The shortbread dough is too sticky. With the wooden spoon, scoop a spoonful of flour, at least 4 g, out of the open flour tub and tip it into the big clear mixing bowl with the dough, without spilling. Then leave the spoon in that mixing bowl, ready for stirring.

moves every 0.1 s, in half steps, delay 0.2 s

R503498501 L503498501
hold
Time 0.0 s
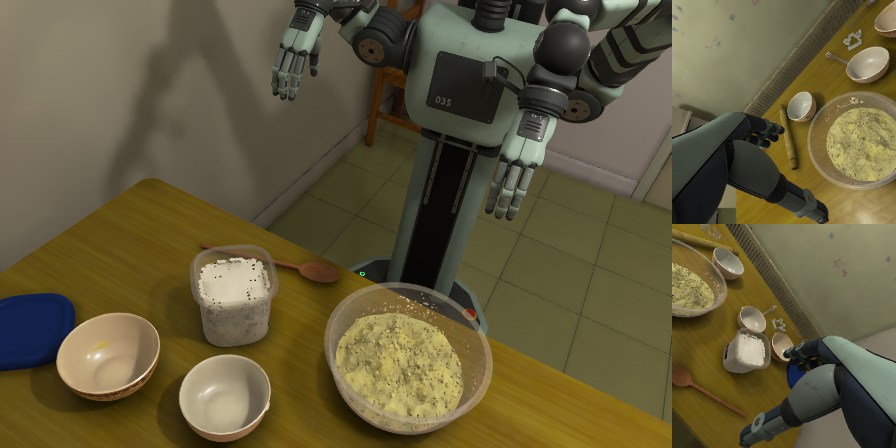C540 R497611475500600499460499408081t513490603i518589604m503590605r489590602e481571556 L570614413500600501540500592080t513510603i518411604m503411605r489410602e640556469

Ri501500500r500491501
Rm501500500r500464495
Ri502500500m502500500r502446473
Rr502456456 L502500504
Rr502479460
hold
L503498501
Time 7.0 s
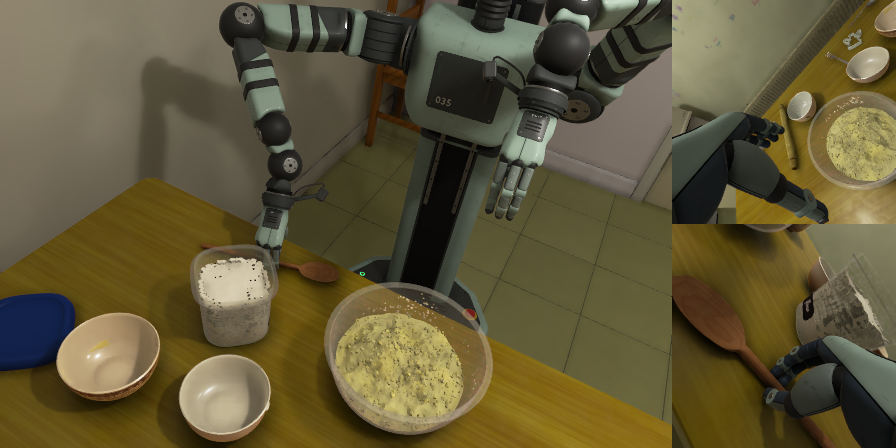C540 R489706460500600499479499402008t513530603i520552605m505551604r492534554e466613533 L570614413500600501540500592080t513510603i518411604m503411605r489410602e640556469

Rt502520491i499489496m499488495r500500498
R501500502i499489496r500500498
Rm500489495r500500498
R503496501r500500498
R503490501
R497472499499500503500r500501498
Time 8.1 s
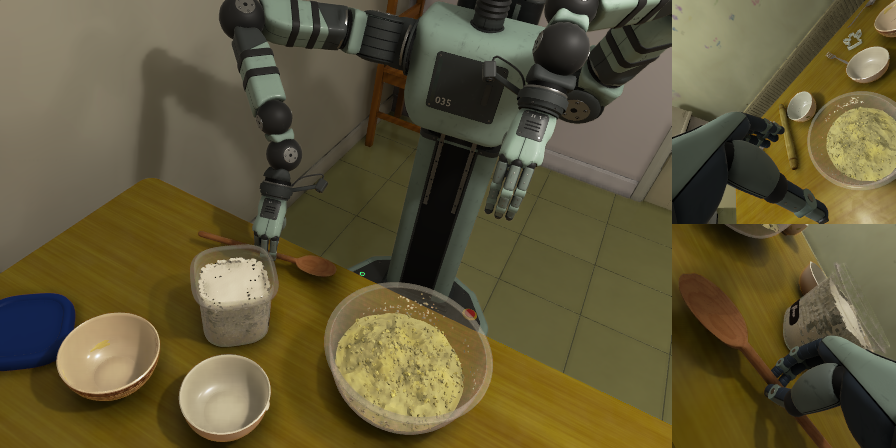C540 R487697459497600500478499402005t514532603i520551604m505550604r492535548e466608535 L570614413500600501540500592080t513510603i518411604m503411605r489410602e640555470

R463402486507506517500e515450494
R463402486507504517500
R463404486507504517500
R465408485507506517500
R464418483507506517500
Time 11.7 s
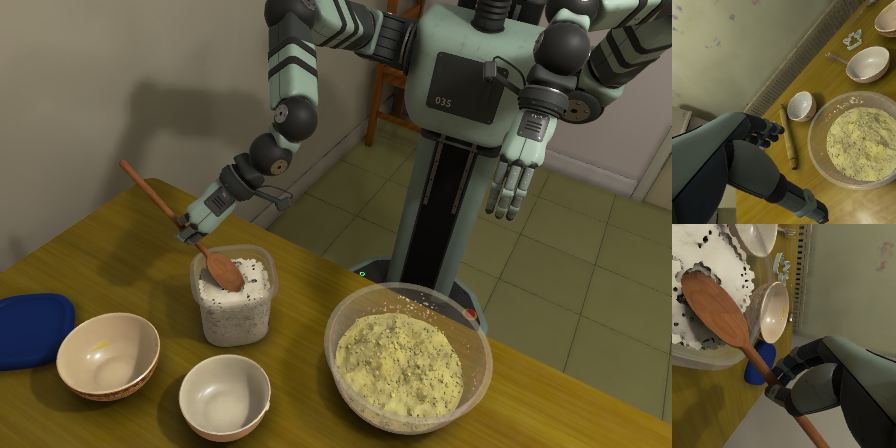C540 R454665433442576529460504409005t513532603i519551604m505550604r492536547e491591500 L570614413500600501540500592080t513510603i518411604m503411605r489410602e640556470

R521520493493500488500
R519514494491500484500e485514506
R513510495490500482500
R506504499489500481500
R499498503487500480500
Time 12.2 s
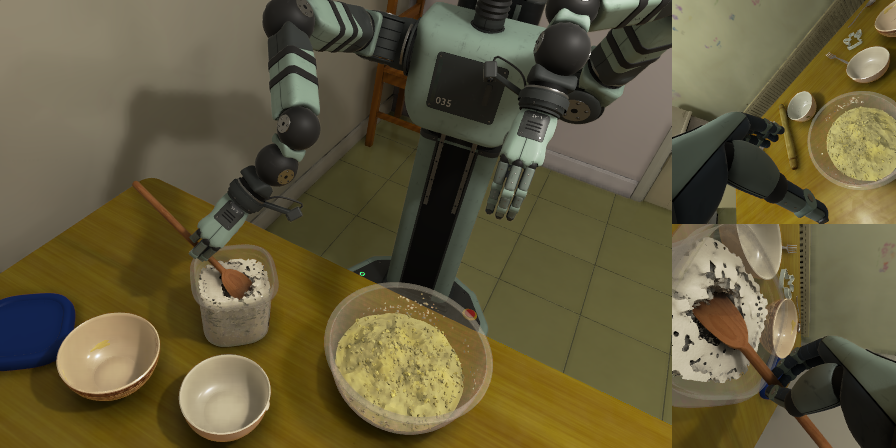C540 R460671430450583524460503408005t513532603i519551605m505550604r492537547e490594498 L570614413500600501540500592080t513510603i518411604m503411605r489410602e640555470

R493490508487500480500
R490488510487500477500
R489490508487500475500
R489492508487500475500
R489492508487500475500
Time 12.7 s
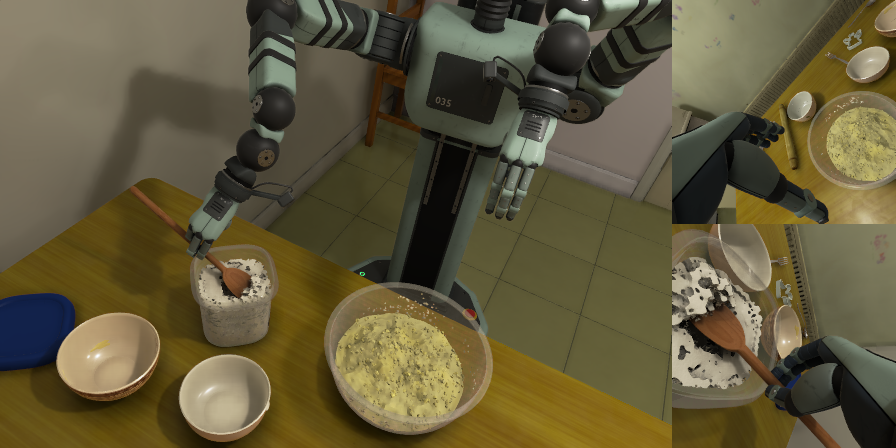C540 R459670431468594514461500408005t513532603i519551605m505550604r492537547e482594507 L570614413500600501540500592080t513510603i518411604m503411605r489410602e640555470

R490488508487500477500
R490486508487500477500
R490482508488500479500
R492480507489502481500
R494480506490502482500
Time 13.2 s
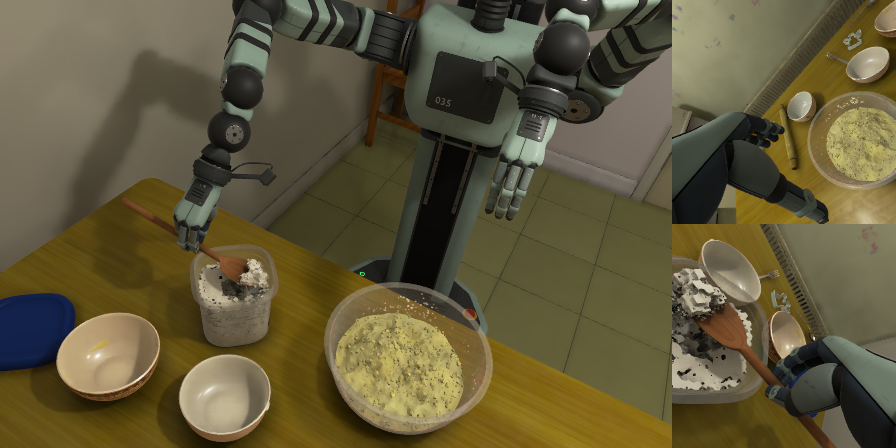C540 R457668432489599502461498408005t513532603i519551605m505550604r492537547e475596518 L570614413500600501540500592080t513510603i518411604m503411605r489410602e640555470

R496484505491500484500
R497488504494500489500
R501492502496500493500
hold
hold
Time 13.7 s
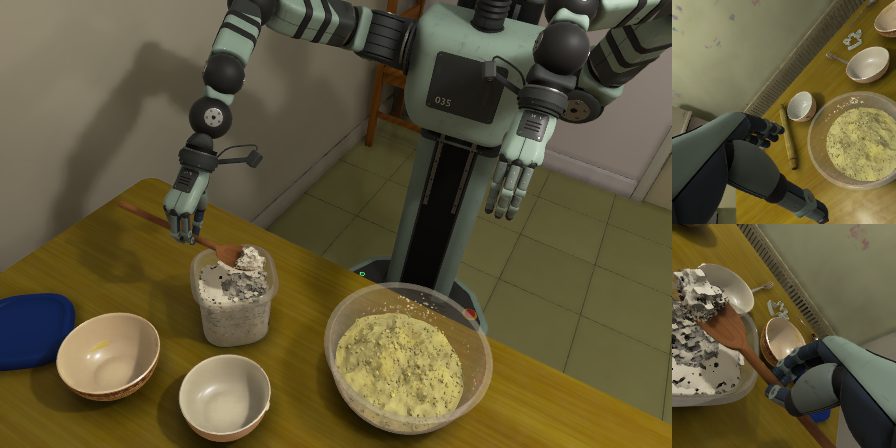C540 R455664433503600495460497408005t513532603i519551605m505550604r492537547e471598524 L570614413500600501540500592080t513510603i518411604m503411605r489410602e640555470

hold
R502498504
hold
hold
R503496501
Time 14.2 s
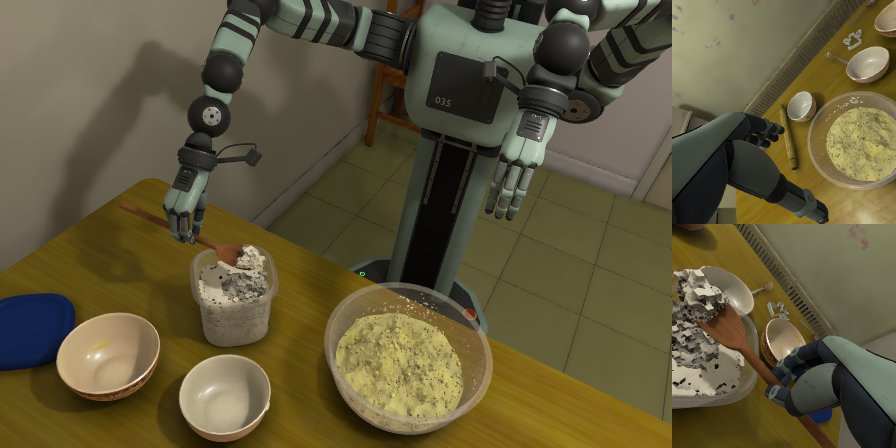C540 R455664433504600495460497408005t513532603i519551605m505550604r492537547e471598525 L570614413500600501540500592080t513510603i518411604m503411605r489410602e640555470

hold
hold
R506498499
R511498496500498500500
R520498487500494500500
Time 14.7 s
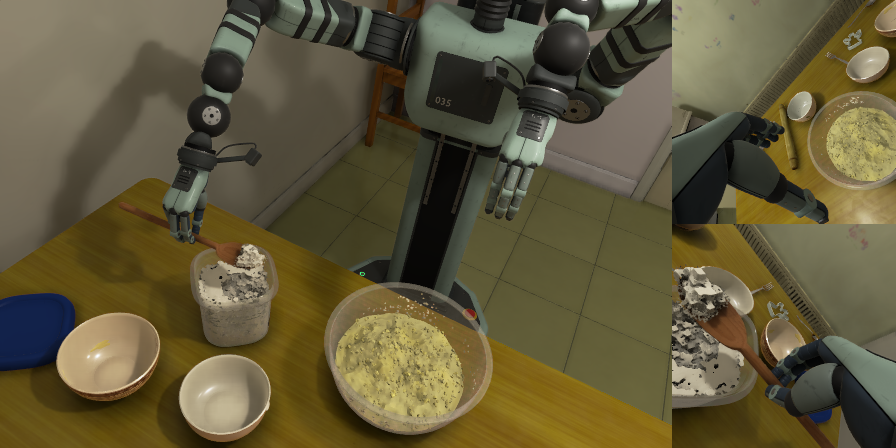C540 R455664433504600495460497408005t513532603i519551605m505550604r492537547e471598525 L570614413500600501540500592080t513510603i518411604m503411605r489410602e640555470

R530498479501490502500
R542498468499486503500
R555496459499484503500e517504461
R566496450501482502500e523506451
R572498444501478502500
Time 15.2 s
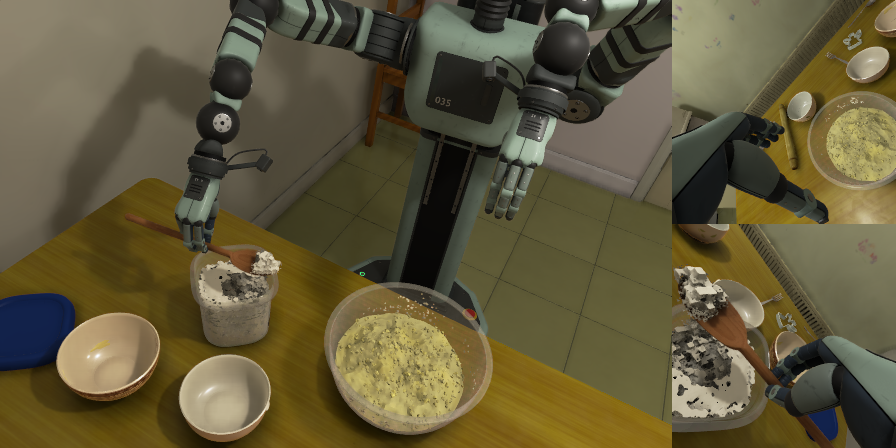C540 R462664427503600495468496405005t513532603i519551605m505550604r492537547e473597521 L570614413500600501540500592080t513510603i518411604m503411605r489410602e640555470

R577498442499476503500
R579498441499478503500
R579498441499478503500
R581496440499476503500
R578496443499478503500
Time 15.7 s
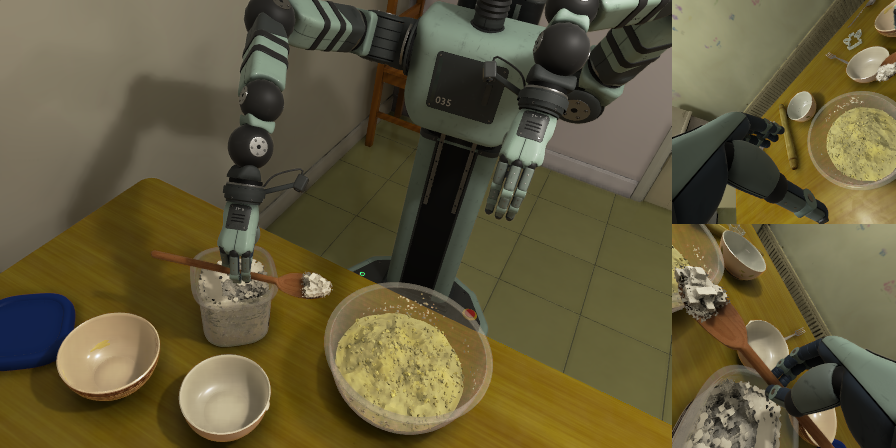C540 R482664411502600496488497401005t513532603i519551605m505550604r492537547e481598506 L570614413500600501540500592080t513510603i518411604m503411605r489410602e640555470

R576496447498480505500
R568492454496480509500
R561490462493482513500
R552486474490486519500
R542484486488488525500
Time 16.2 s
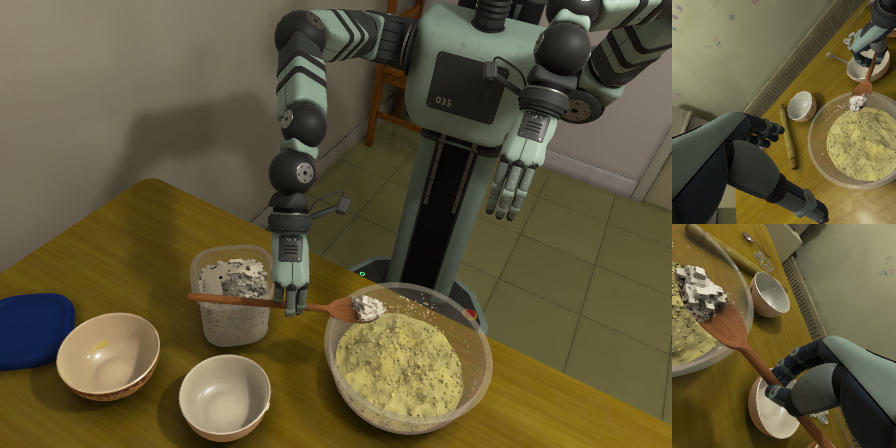C540 R502663396497600495508495400005t513532603i519551605m505550604r492537547e496599492 L570615413500600501540500592080t513510603i518411604m503411605r489410602e640555470

R536482494486488528500e518486495
R532480501485490531500e512486498
R531480503483492532500e515482499
R532482505483492532500
R536484508483492532500
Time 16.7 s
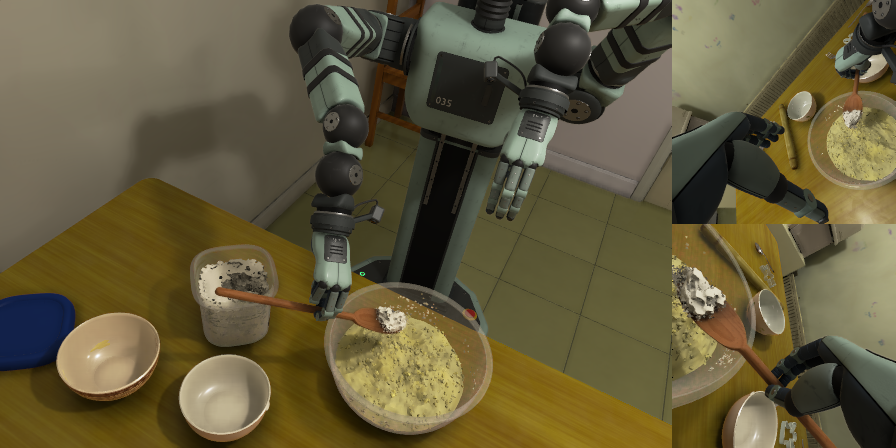C540 R512659392473595482521487403005t513532603i519551605m505550604r492537547e502595489 L570614413500600501540500592080t513510603i518411604m503411605r489410602e640555470

R537484509483492532500
R539486513484490534500
R541488512483490532500
R543490513483492532500
R542494514485492531500
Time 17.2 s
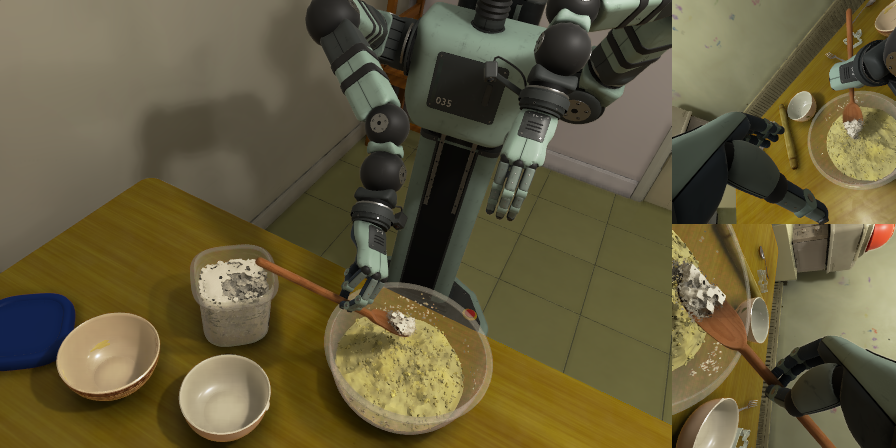C540 R521654393449578465534481408005t513532603i519551605m505550604r492537547e509588489 L571614413500600501540500592080t513510603i518411604m503411605r489410602e640555470

R540494515486492528500
R535496513487494526500
R529498511488494520500i500491497m499488493
R521500509493496516500
R513500507496498509500
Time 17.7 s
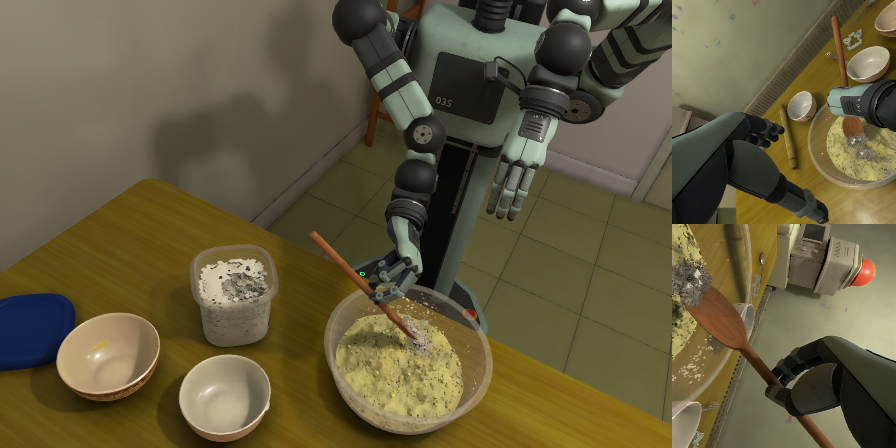C540 R531653396433557451546479414005t513532603i519551605m505550604r492537547e519586486 L571614413499600501540500592080t513510603i518411604m503411605r489410602e640555470

R507500505497500504500
R503498505499500503500
hold
hold
hold
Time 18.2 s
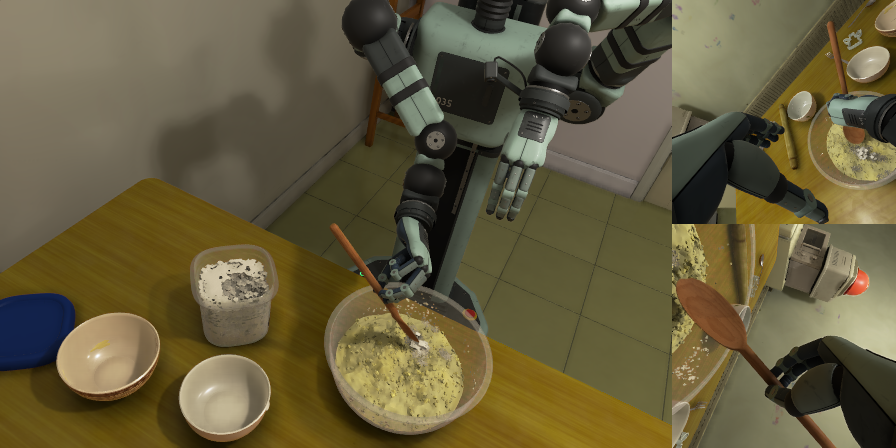C540 R534653397431550449548480415005t513532603i520550605m504549604r492537547e523586485 L571614413499600501540500592080t513510603i518411604m503411605r489410602e640556470

hold
hold
R497500504
hold
hold
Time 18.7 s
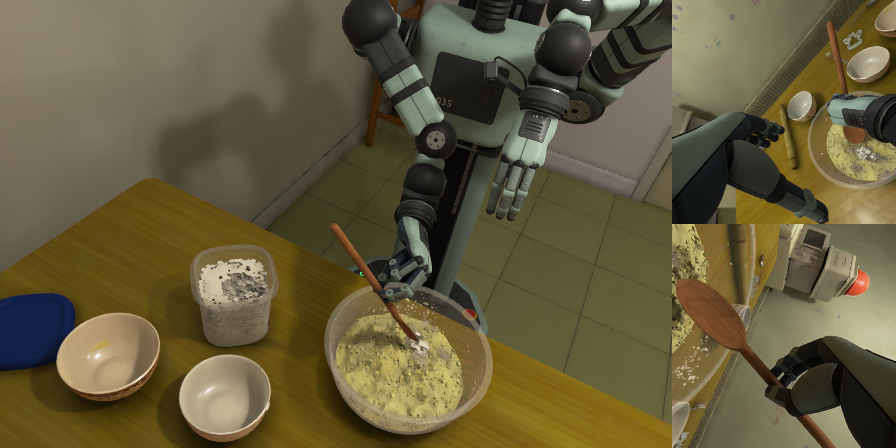C540 R534653397431551449548480415005t513532603i520550605m504549604r492537547e524586485 L571614413499600501540500592080t513510603i518411604m503411605r489410602e640556470

R499498503
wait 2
R498500501501500497500
R497502499503502494500
R497508495507506487500
R496512493511510483500
R494516489514512476500
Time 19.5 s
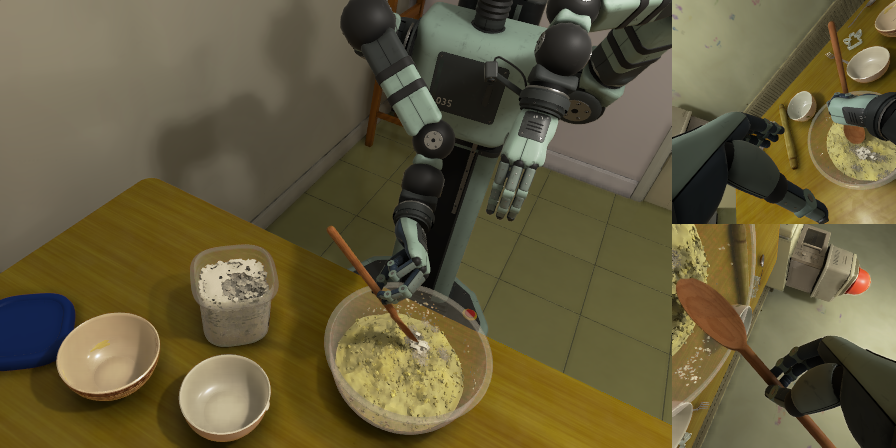C540 R533653396431553450547480414005t513532603i520550605m504549604r492537547e523586485 L571614413499600501540500592080t513510603i518411604m503411605r489410602e640556470

R496522489515512473500
R496524489517512473500e485530490
R494526489517512473500
R495528491517512473500
R499530494516512471500
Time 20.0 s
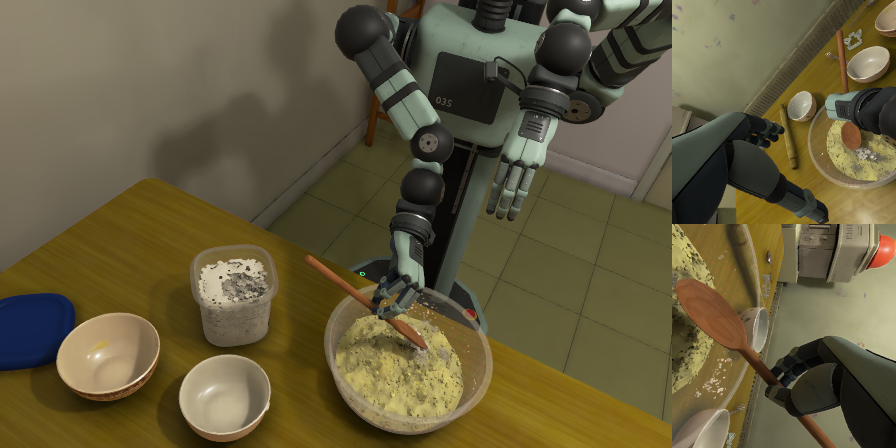C540 R533659393441572465534483407005t513532603i520550605m504549604r492537547e520592483 L571614413499600501540500592080t513510603i518411604m503411605r489410602e640555470

R502530495516514471500
R500530496517514473500
R503532496515512473500
R504532498514510476500
R504532500512508480500
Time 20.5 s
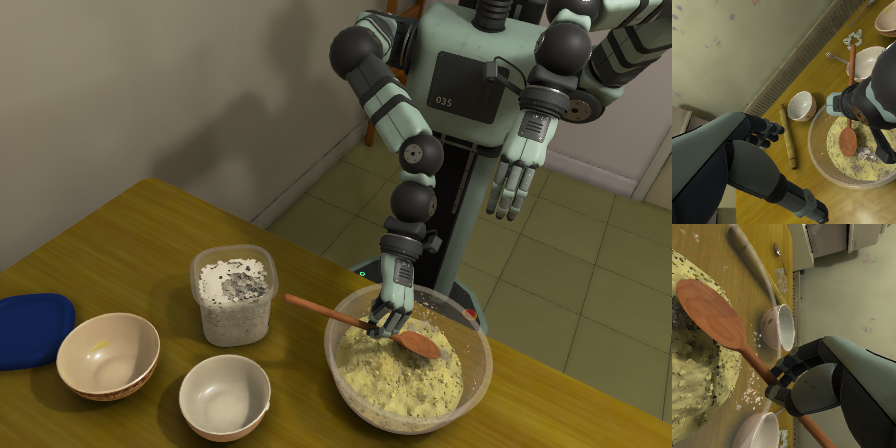C540 R533669391460590484518491402005t513532603i520550605m504549604r492537547e520599480 L571614413499600501540500592080t513510603i518411604m503411605r489410602e640555470

R505528502509506484500
R504524503505504488500
R504518503501502493500
R502512504
R500504504499500498500
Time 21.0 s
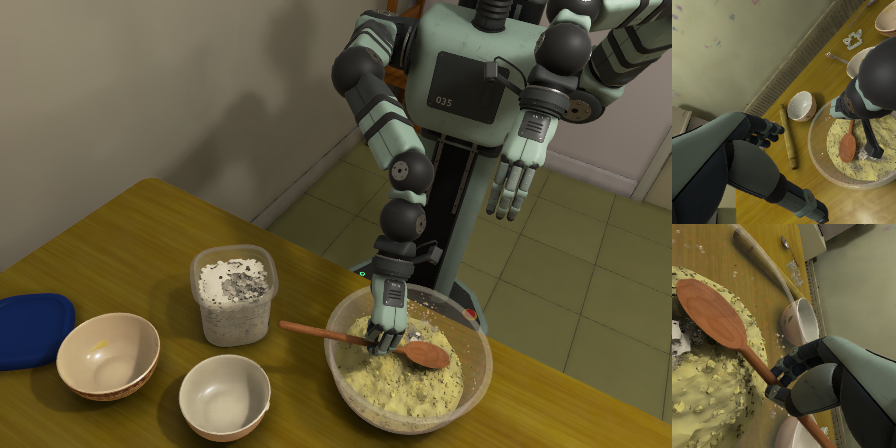C540 R534677391475597496511499401005t513532603i520550605m504549604r492537547e521607478 L571614413499600501540500592080t513510603i518411604m503411605r489410602e640555470

R500500504
hold
hold
R499498503t500515494i499493498m500491496
Rt500505498i499498499m500497499
Rt500499500i500501500m500501500
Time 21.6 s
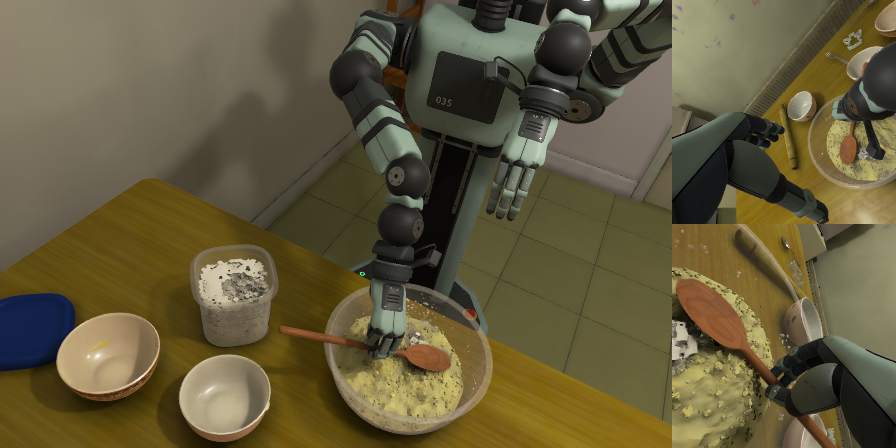C540 R535679391477597496511498401005t513532603i520550605m504549604r492537547e520608478 L571614413499600501540500592080t513510603i518411604m503411605r489410602e640555470

hold
Ri500501500m500501500
Rt500500499i500501500
Rt500498500i500503500m500503500
Rt500492500i500506500m500507500r500499502
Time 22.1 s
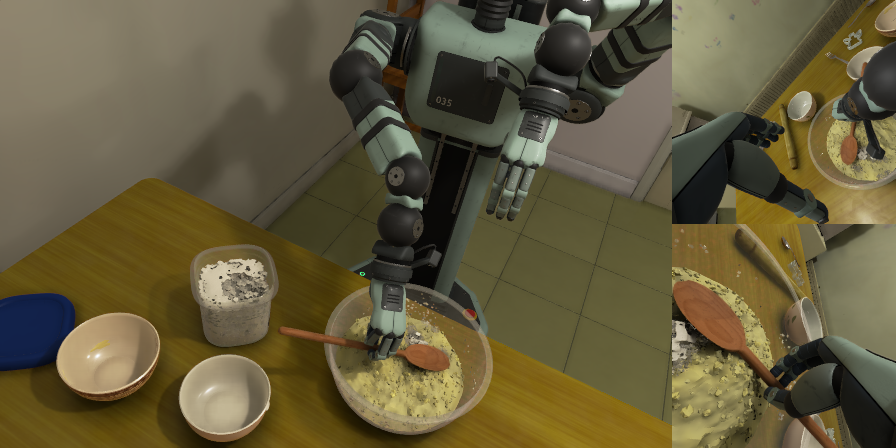C540 R535679391477597496511498401009t513530604i520552605m504551604r492537547e520608478 L571614413499600501540500592080t513510603i518411604m503411605r489410602e640555470

Rt500492501r500498505
Rm501504501r500498506
Rt500496501r500499505
R501494502t500495501i500504501m501504501r500499504
R502488504t500498500i500501500m500501500
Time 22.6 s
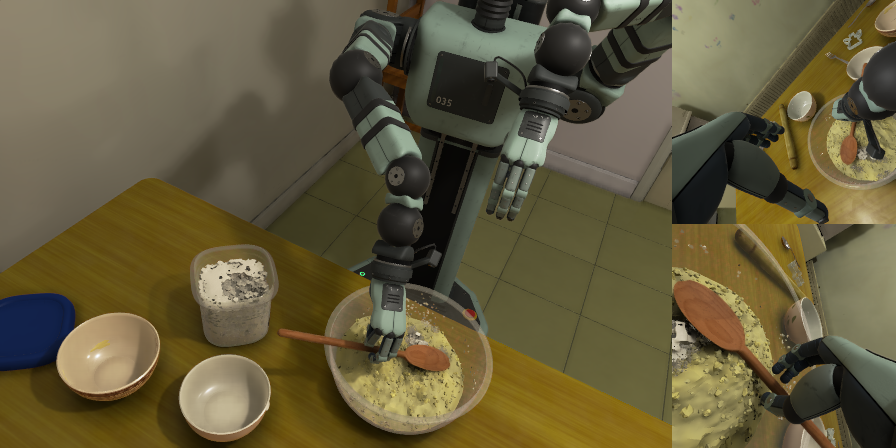C540 R535679391477597496511498401023t512522604i520558605m504558605r492535551e520608478 L571614413499600501540500592080t513510603i518411604m503411605r489410602e640555470

R503474505t500496500i500504500m500504500
R502460508t500499500i500500499m500500499
R497450515t500496500i500504500m500504500
R488442520t500499500i500501500m500501500
R474436528t500496500i500505501m500505501e466462521
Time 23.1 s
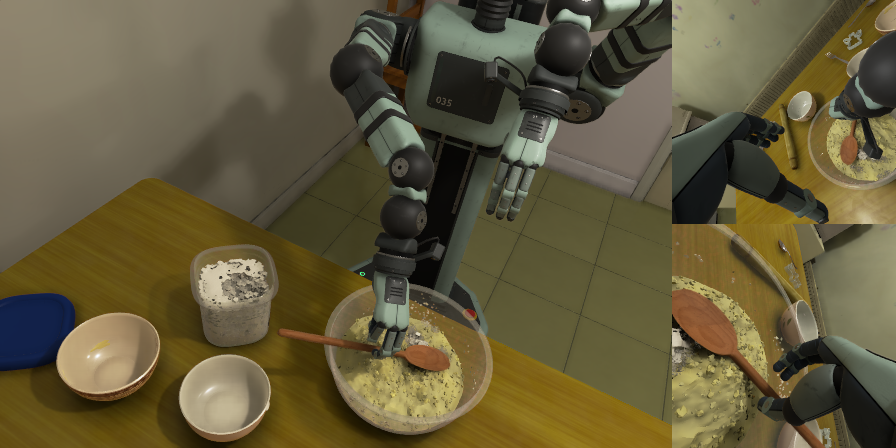C540 R535674391477597496511498401031t512518605i520561605m505561605r492534555e520604479 L571614413499600501540500592080t513510603i518411604m503411605r489410602e640555470

R466434534t500499500i500501500m500501500e456462529
R461436537t500495500i500504500m500504500
R459436538t500493500i500506500m500506500
R465442535t501490500i500510500m500510500
R471452530t501489500i500511500m500511500
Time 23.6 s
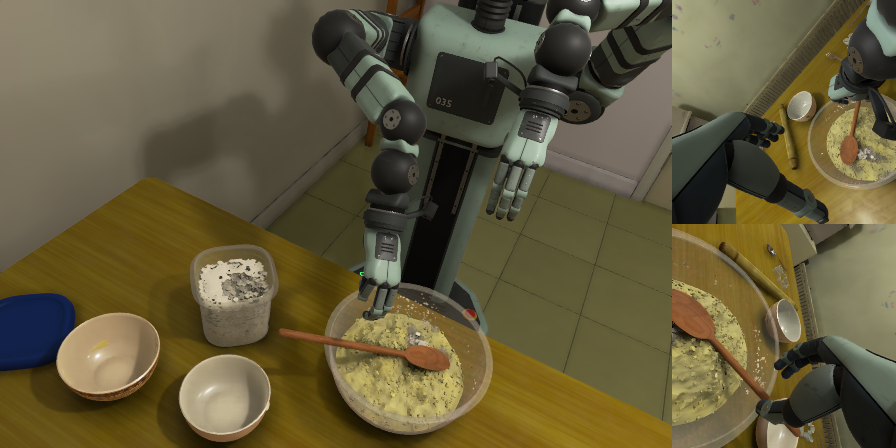C540 R529658398477597496511498401038t512514605i520565605m505565605r492534555e511593486 L571615413499600501540500592080t513510603i518411604m503411605r489410602e640556470

R481468520t500488500i500511500m500511500
R488482511t500490500i500509500m500509500
R496492505m500506500
R499496503
hold
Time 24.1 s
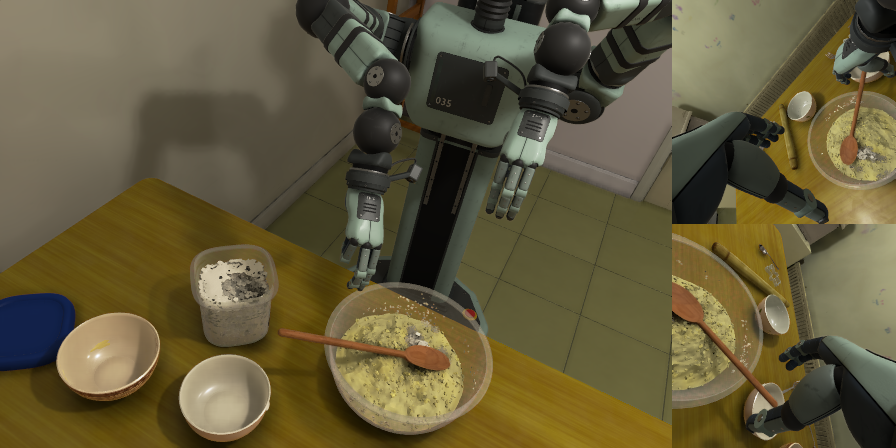C540 R522647405477597496511498401069t512498605i520580605m505580606r492534555e504586493 L570614413499600501540500592080t513510603i518411604m503411605r489410602e640556470

hold
hold
hold
hold
hold
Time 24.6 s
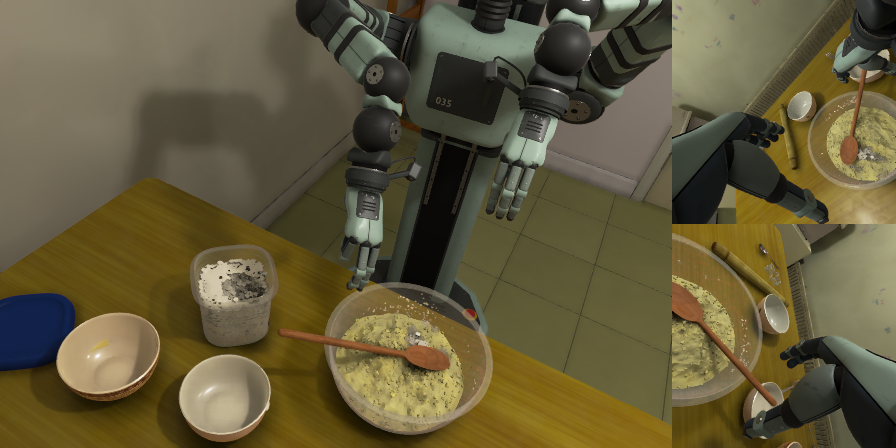C540 R522647405477597496511498401074t513496605i520583605m505583605r492534555e504586493 L570614413500600501540500592080t513510603i518411604m503411605r489410602e640556470

hold
hold
hold
hold
hold
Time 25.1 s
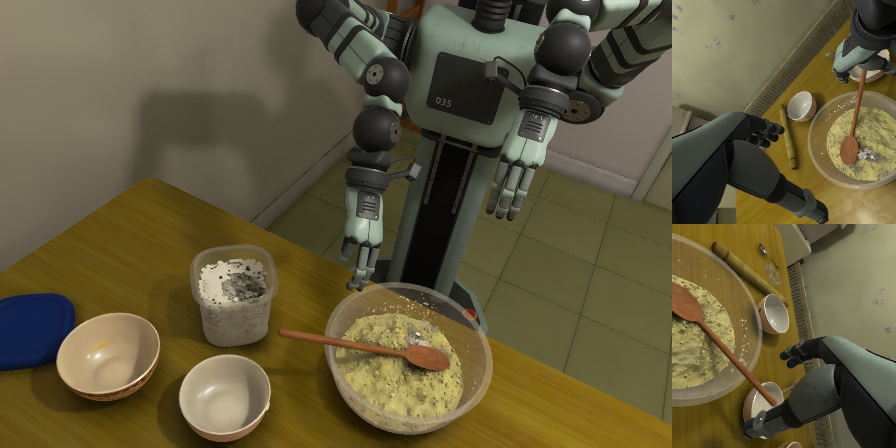C540 R522647405477597496511498401074t513496605i520583605m505583605r492534555e504586493 L570614413499600501540500592080t513510603i518411604m503411605r489410602e640556470

hold
hold
hold
hold
hold
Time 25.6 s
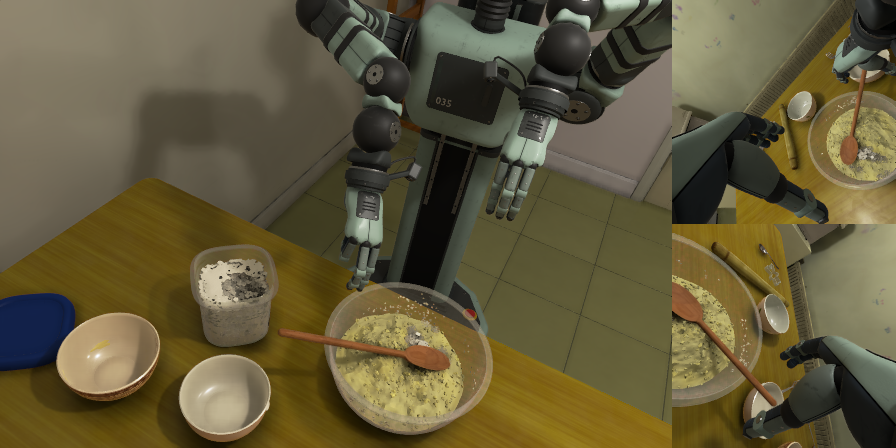C540 R522647405477597496511498401074t513496605i520583605m505583605r492534555e504586493 L570614413499600501540500592080t513510603i518411604m503411605r489410602e640556470

hold
hold
hold
hold
hold
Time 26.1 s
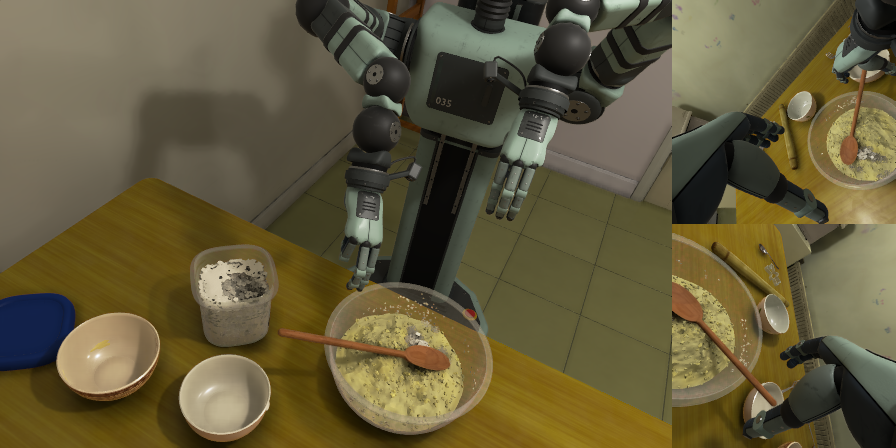C540 R522647405477597496511498401074t513496605i520583605m505583605r492534555e504586493 L570614413499600501540500592080t513510603i518411604m503411605r489410602e640556470

hold
hold
hold
hold
hold
